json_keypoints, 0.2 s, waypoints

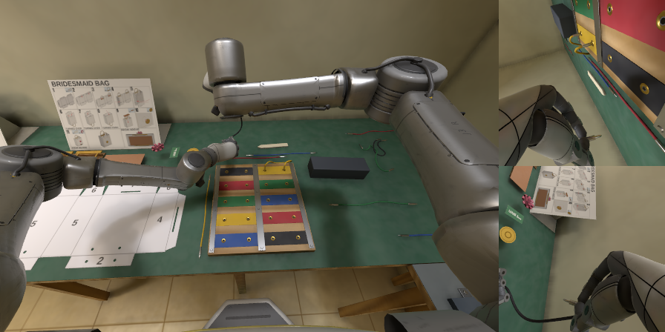R 700 39 310, 50 -40 -77, 63 77 2, 0, tips 19 45 123, 19 60 124, 7 48 68, -11 46 61. L 709 68 107, 92 12 -37, -12 99 0, 0, tips 18 -43 122, 20 -59 124, 7 -47 73, -11 -44 65. Base. Head -2 49. Camera 135 -2 628, 66 -3 -75, -4 -100 0
{"right": {"points": [639.2, 86.6, 402.5, 693.4, 31.4, 310.3, 706.0, 46.9, 310.6], "thumb": [18.7, 45.0, 122.8], "index": [19.0, 60.5, 123.9], "middle": [7.3, 48.3, 68.0], "ring": [-10.7, 46.5, 60.7]}, "left": {"points": [598.1, 53.7, 151.8, 707.4, 77.5, 107.4, 709.9, 57.6, 107.3], "thumb": [18.4, -43.2, 122.3], "index": [19.9, -59.1, 123.5], "middle": [7.0, -47.1, 72.8], "ring": [-10.5, -43.8, 64.7]}, "base": [0.0, 0.0, 0.000], "head": [-0.040, 0.848]}

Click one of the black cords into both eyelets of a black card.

{"right": {"points": [635.2, 48.8, 351.0, 700.6, -5.4, 265.7, 712.0, 11.5, 266.1], "thumb": [22.2, 54.8, 118.2], "index": [21.0, 51.3, 118.8], "middle": [7.3, 48.3, 68.8], "ring": [-10.7, 46.5, 61.1]}, "left": {"points": [595.6, 53.4, 151.3, 704.9, 77.5, 106.9, 707.5, 57.1, 106.8], "thumb": [19.4, -52.9, 118.1], "index": [21.2, -50.4, 119.1], "middle": [7.0, -47.1, 70.2], "ring": [-10.5, -44.9, 62.1]}}
